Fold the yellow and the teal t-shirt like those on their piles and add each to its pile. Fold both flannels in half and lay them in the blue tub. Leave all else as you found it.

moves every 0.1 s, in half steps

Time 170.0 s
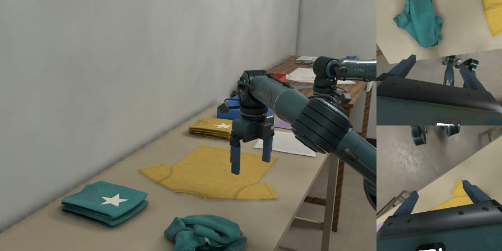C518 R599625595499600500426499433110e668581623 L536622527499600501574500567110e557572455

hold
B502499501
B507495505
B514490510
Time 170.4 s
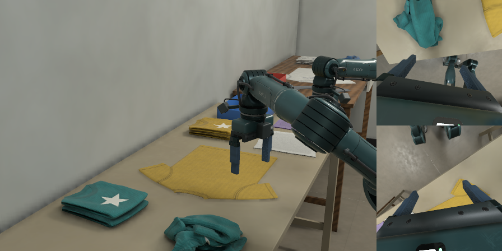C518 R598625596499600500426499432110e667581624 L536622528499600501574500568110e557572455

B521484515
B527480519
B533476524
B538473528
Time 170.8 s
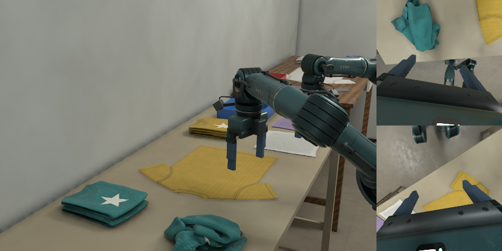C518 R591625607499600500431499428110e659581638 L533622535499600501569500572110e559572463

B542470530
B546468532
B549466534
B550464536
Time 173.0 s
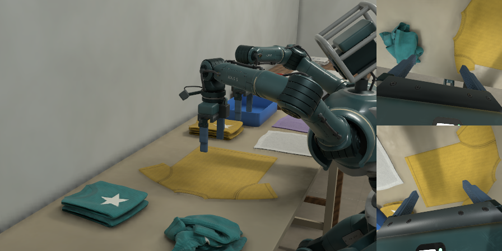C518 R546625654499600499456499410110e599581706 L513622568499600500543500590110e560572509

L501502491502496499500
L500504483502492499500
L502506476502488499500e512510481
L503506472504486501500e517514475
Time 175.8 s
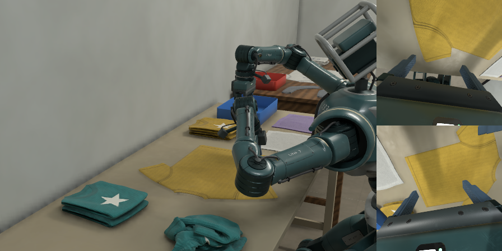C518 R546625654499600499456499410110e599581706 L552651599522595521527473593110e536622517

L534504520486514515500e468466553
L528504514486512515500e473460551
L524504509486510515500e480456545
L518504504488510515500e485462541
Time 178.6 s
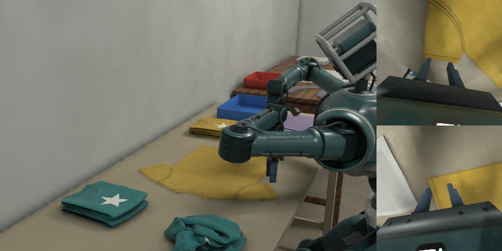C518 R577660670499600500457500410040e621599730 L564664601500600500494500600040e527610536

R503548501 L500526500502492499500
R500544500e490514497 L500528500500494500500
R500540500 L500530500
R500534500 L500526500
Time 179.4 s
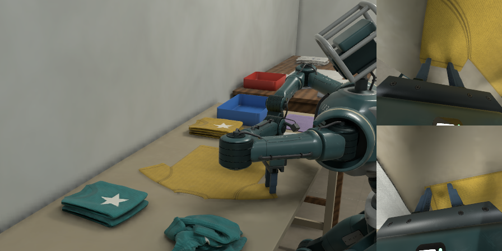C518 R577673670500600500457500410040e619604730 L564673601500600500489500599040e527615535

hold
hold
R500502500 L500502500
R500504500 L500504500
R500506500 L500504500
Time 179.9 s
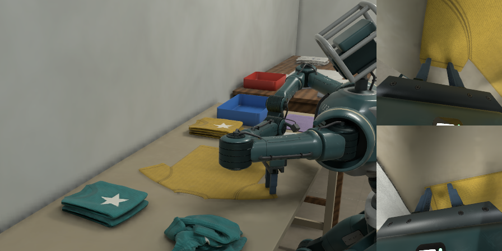C518 R578674670500600500456500410040e619605730 L564674601500600500489500599040e527615535

R500506500 L501504502
R500506500 L501506502
R500506500 L500506500
R500506500 L500504500
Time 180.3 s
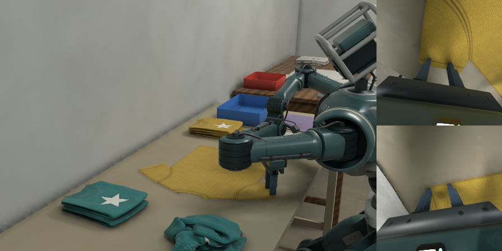C518 R578675670500600500457500410040e619605730 L564675601500600500489500599040e527616536

L500504500
R500506500
L500504500
R500504500499500498500
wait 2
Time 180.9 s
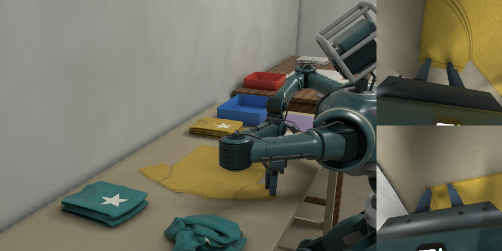C518 R577675670500600500456500410040e619605730 L564675601500600500489500599040e527616536

R500506500500500500494 L500504500500500500494
hold
hold
R501504502
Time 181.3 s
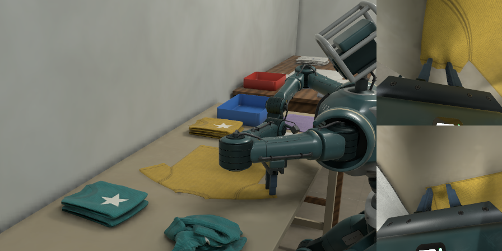C518 R577675670500600500457500410034e619605730 L564675601500600500489500599034e527616536

R501504502499500498493 L500504500500500500493
R500506500
hold
hold
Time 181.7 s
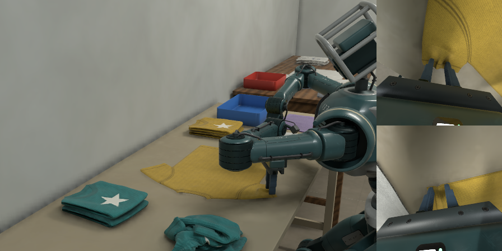C518 R577675670500600500457500410027e619605730 L564675601500600500489500599027e527616536

R502504499500500500493 L499506498499500498493
hold
R501506502 L500504500500500500500
hold
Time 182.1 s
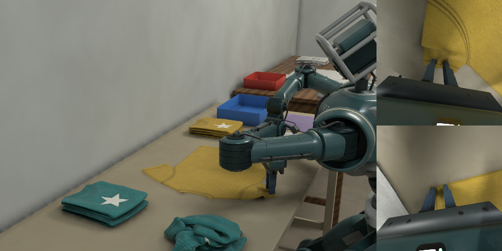C518 R577675670500600500457500410020e619605730 L564675601500600500489500599020e527616535

R500506500499500498492 L500506500500500500492
hold
L499504498
hold
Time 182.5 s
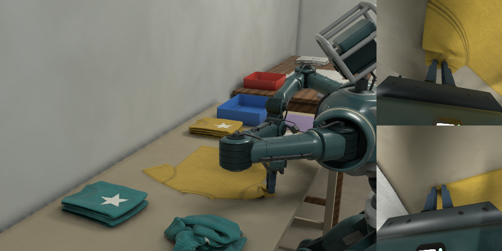C518 R577675670500600500457500410013e619605730 L564675601500600501489499599012e527616535

R501506502500500500495 L500504500500500500495
hold
R502504499 L500506500
hold
L499504498498500501495
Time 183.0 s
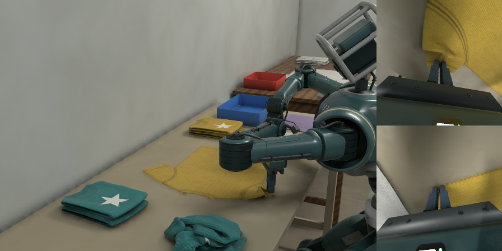C518 R577675670500600501457500410007e619605730 L564675601500600501489499599006e527616535

R501506502
hold
hold
L500506500
hold
hold
hold
L500504500
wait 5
L499506498
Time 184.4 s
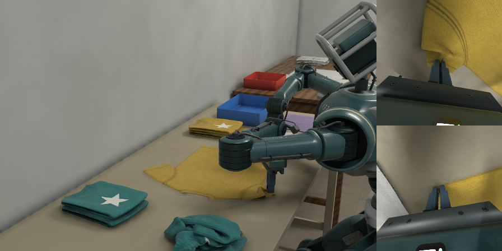C518 R577675670500600500457500410007e619605730 L564675601500600500489500599003e527616536

hold
hold
L500504500
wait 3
L500506500
hold
hold
L499504498
hold
hold
L500506500
hold
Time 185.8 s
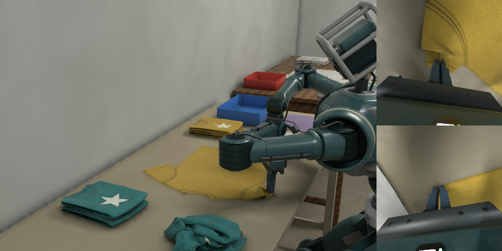C518 R577675670500600500457500410007e619605730 L564675601500600500489500599003e527616536

hold
L500504500
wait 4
L499506498
hold
hold
L500504500
hold
hold
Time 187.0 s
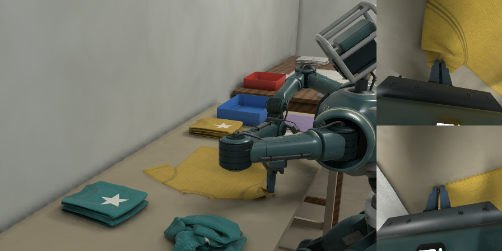C518 R577675670500600500457500410007e619605730 L564675601500600500489500599003e527616536

hold
L500506500
hold
hold
hold
L499504498
hold
hold
hold
L500506500
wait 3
L500504500
hold
hold
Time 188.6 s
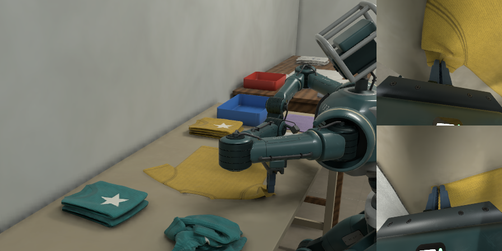C518 R577675670500600500457500410007e619605730 L564675601500600500489500599003e527616536

R498500501499500498500 L496490501501502497500
R498492501499500496500 L491474503501506496500
R496484501497500497500 L487462505499508496500
R494480502497500497500 L485458505499510496500
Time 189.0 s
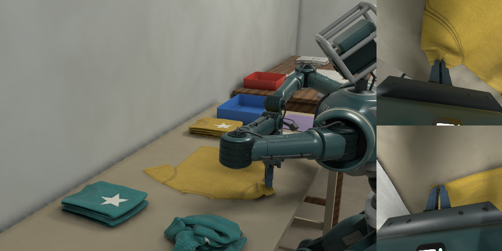C518 R577673670502600499457500410006e619605730 L562669602502600500494500600003e528614535

R492478503499502496500 L482456508501512496500
R492478503498500494500 L480456509501512496500
R491482503498500494500 L478462510498514494500
R489484504497500492500 L475466513498516494500
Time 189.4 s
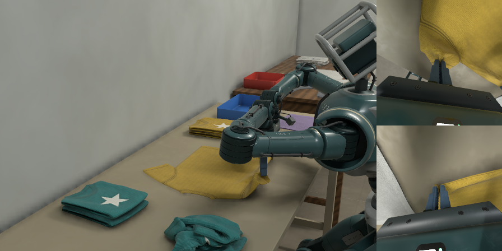C518 R575668670506600497456500410006e619603730 L557660604506600499504500600003e528610534

R487486505496500493500 L471472514499518492500
R487488506495500491500 L470474517499522490500
R486488507495500491500 L468476517497524491500
R483488506497500491500 L466476518497524491500
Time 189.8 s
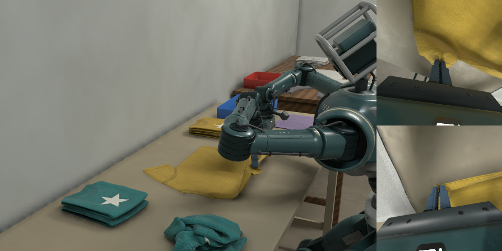C518 R572665672512599494456499410006e617603729 L551654607513599496520501598003e527609536

R481490507497500491500 L462478517499524490500
R480492509494500489500 L462482517498524488500
R480494509494500489500 L460488520496526489500
R482496508494500489500 L460492520496526489500
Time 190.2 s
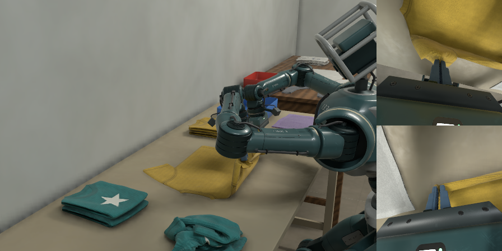C518 R568664674520597490456500410006e614603727 L542651611521597491538500593003e526609541

R484498508497500491500 L462498519497526491500e495496534
R484498508497500491500 L462502519495526491500e496488537
R484502508494500489500 L463506517492524490500e497482541
R484504508494500489500 L463510517492524490500e499480540
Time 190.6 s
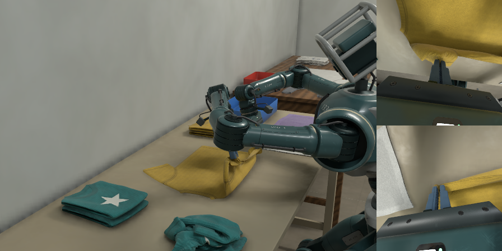C518 R564664675527595486456500410006e611605726 L534651615526595483554501584003e525607549

R486506507494500489500 L464516519495524491500e500480542
R486506507496500489500 L464518519495524491500e500484544
R486506507496500489500 L466520518493524492500e502488548
R487508505495500491500 L467522515493522492500e504488547
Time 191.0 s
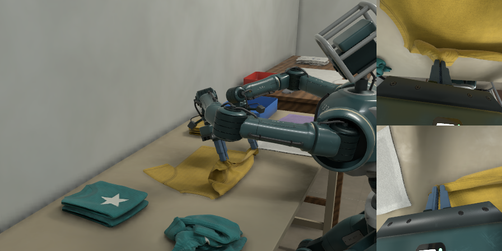C518 R561665677535592483456500410006e607606723 L526655619529592473568500574003e525604559

R487508506495500491500 L468522517494522494500e506486549
R487508506496500493500 L470522517496520493500e506490549
R487510506497500492500 L471526514494520494500e509496544
R487512506497500492500 L473530514494518496500e507508544
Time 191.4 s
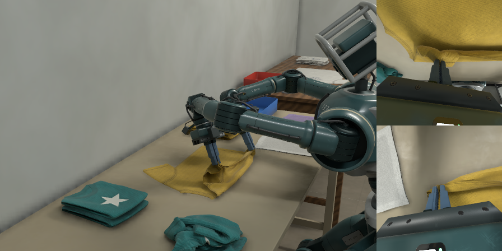C518 R559667678541589480456500410006e604609721 L520660622529589465578500563003e526602569

R489514504497500492500 L477532512494516496500e505518540
R491512505498500494500 L479532512494514496500
R491512503498500494500 L482530508495512498500
R492510503496500495500 L486524507497510499500
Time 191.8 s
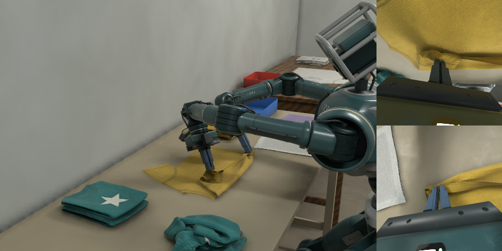C518 R556670679545587478456500410006e601611719 L515667624528587459583500555003e528606578

R496506501 L491514503
L496506501500502500500
hold
hold
R500500500500500500524 L500500500500500500527
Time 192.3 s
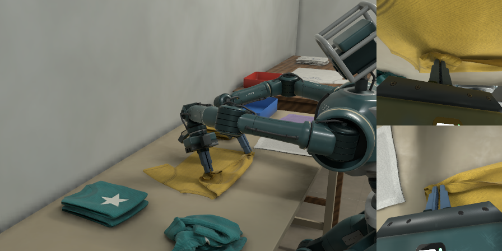C518 R556670679545586478456500410006e600612719 L515668625527587458584500554003e528608579

hold
hold
hold
hold
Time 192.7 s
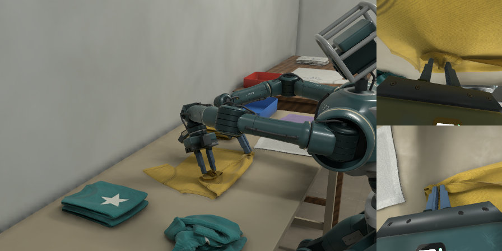C518 R556670679545586478456500410006e600612719 L515668625527587458584500554030e528608579

hold
hold
hold
hold
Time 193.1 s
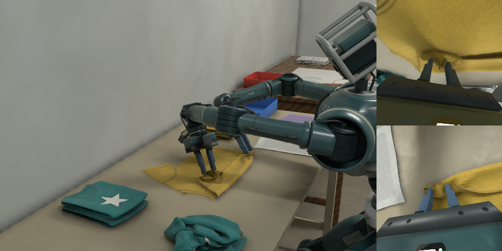C518 R556670679545586478456500410030e600612719 L515668625527587458584500554030e528608579

hold
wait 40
R498498501501500502507 L499496503500500500507
R489486506504500505500 L492486507503502503500
R478472510506500511505 L481472513509502508508
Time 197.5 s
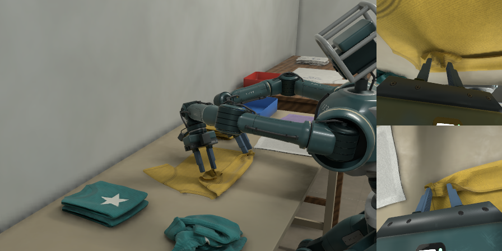C518 R555668680543588479456500410040e600611718 L513666626525588459585500553039e528607580

R470464512508500518500 L474464515516500509500
R467462515512500521500e506464500 L470460517521500512500
R465460516513500525500e506464500 L468458517524500513500
R463460517514498527500e509468501 L466458518524500515500
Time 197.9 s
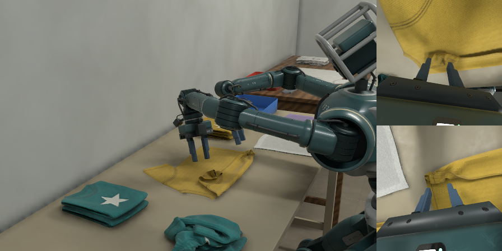C518 R548660683528595487457500410040e601604718 L507657629517595473585499553039e528602576

R463462517514500527500e511470502 L466460518525500517500
R465464516514500527500e511472502 L468464517525500517500
R471470514511500526500e512478504 L473472514524500515500
R475476513510500524500e512480504 L476478510524500513500
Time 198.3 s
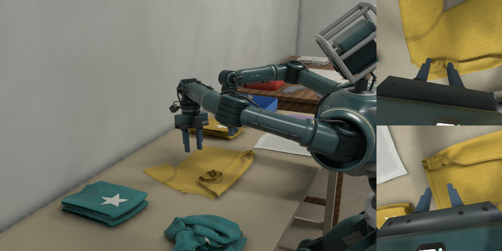C518 R541653686509600496457500410040e604598719 L500650632506599491585500553039e528597570

R480484509509500520500 L481484507518500511500
R486488507507500514500 L487488505514500510500
R493494504504500507500 L492494503508498506500
R496498501501500504500
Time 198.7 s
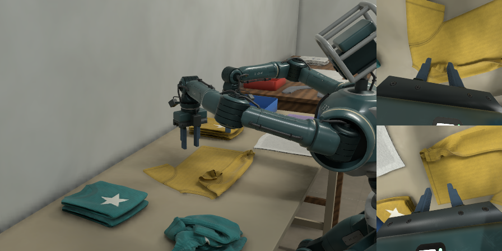C518 R538650688500600501457501410040e605596720 L498648633500600500585500553039e527596564

hold
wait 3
L500502500
hold
hold
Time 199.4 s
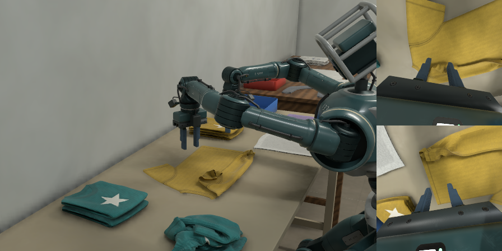C518 R538650688499600500457500410040e606596720 L498648633500600500584500554039e527596564

hold
R518502492500500500497 L523504488500494500500e501490478
R538506483 L547508476500486500495
R554508477500500500495 L565512467500478500500
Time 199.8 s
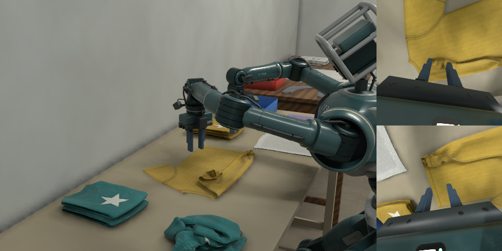C518 R543651685499600501457500410033e608596721 L504649630500600500581500559034e527595560

R560514473499500498491 L571518465500472500496
R562522472 L572528465500468500500
R562528472499500498497 L571534465500466500497e504498456
R559532474 L561538468499466498500e503500465
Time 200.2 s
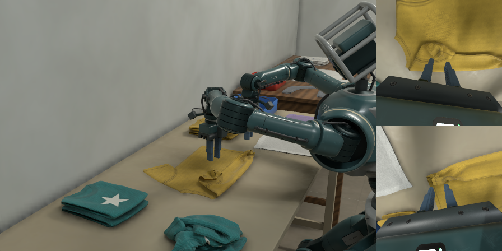C518 R556656679500600500457500410025e614597726 L520656623499600500564500577028e528595549

R553536475 L552540474499466498500e502506474
R543542479 L540548480499468498500e499512484
R535546484 L529550486500472500500
R518546492 L513548494500482500500
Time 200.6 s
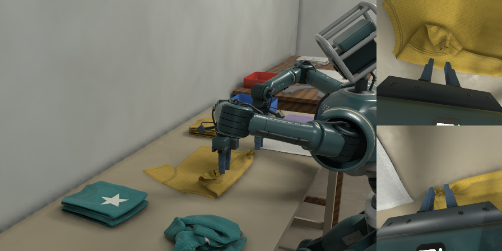C518 R565665675500600500457500410025e616600728 L527666619500600500546500589028e527597545

R504544499 L502544499500490500500
R498528501 L496526501
L498510501
hold
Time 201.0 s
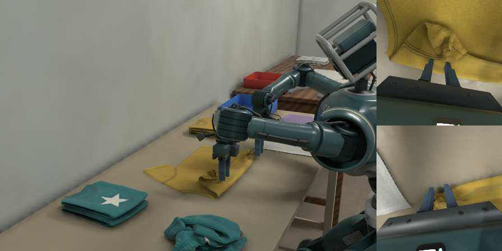C518 R565670675500600500457500410025e616603728 L527671619500600500544500590028e527600546

hold
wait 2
L498498501
L498496501
hold
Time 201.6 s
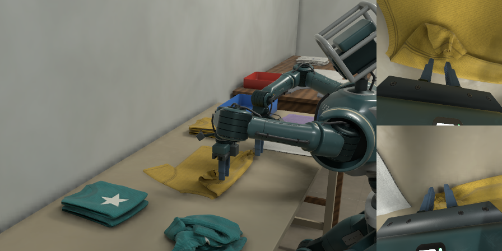C518 R565670675500600500457500410025e616603728 L527670619500600500544500590028e527600546

hold
hold
R493502504 L493502504
R486502507 L484502510
R482502508e494494496 L479502513
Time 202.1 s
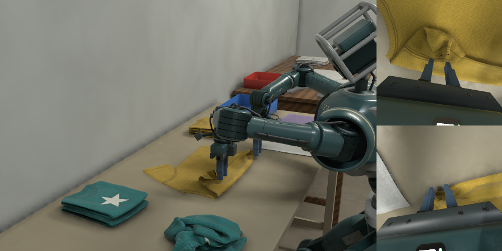C518 R563670676501600500457500410025e615604728 L524671620500600500544500590028e527600547

R480500509 L477502512
R478500510 L475504513
R476502510 L472504516
R475502513498500501500 L470502517e498502518
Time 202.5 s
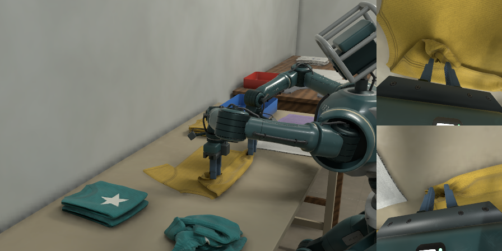C518 R558671678500600500457500410025e614603727 L519671623500600500544500590028e526601550

R475502513 L469502515499500498500e498500520
R474502511 L469502515e498502520
R472502512 L468504517e498504520
R471502514 L464502519
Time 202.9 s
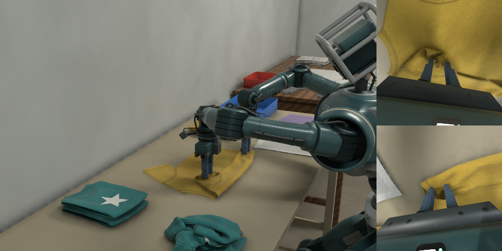C518 R552671681500600499457500410025e612604726 L512672627501600500544500590028e526602554

R471504514 L464502519
R472504512 L463502517
R473504514 L463502517
R473502514 L468502517
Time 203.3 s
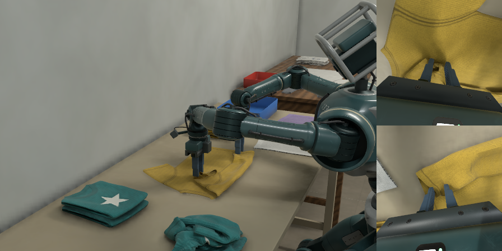C518 R546672684500600499457500410025e609605724 L504672630501600499544500590028e525604559

R474502511 L472502516503498501500
R476498510501500504500 L473498514503498503500
R477494512504500507500 L474494511503500508500
R477486512505500509500 L477486512503500509500
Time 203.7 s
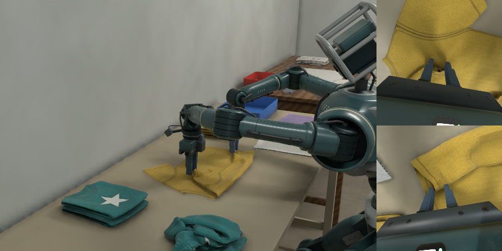C518 R541671687497600501457500410025e607605723 L498671633498600501543500590028e525605563

R478480510504500511500 L479480512506500511500
R482476508504500511500 L482474508506500511500
R484474508505500509500 L483472506505500509500e503480497
R485476505504500507500 L487474506504500507500
